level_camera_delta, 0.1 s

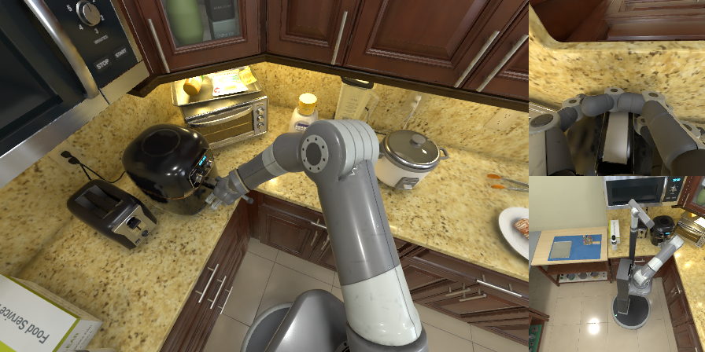R -189 814 501, -44 84 31, -47 8 -88, 97, tips 0 -60 175, 30 -26 118, 0 60 178, -30 21 169. Base. Head 37 54. Camera 932, 0 81 59, 100 0 0

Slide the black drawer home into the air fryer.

R497501499499500499502t500498501i500504509m500501500r500512504 B500500500
